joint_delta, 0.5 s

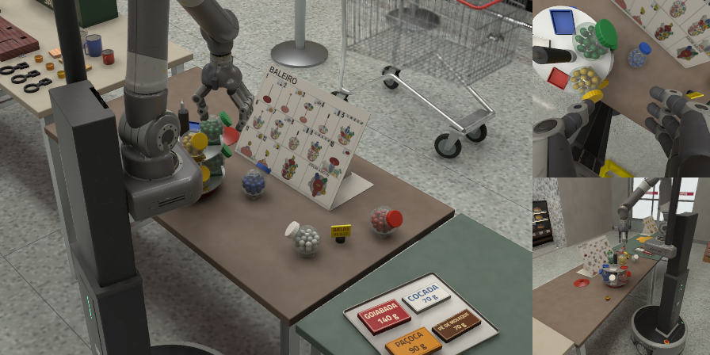R joints -22 3 13 135 -14 50 66, 349 200 323, -1 0 -100, 73 -68 0, 90, tips 0 -58 176, 30 56 178, 0 56 178, -30 56 178. Torso joints 892. Base. Camera -460 -1587 1493, 38 72 -58, 88 -47 -1

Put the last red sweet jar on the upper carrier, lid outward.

R579582400437498478678501t500500500i500500500m500500500r500500500 B500500500
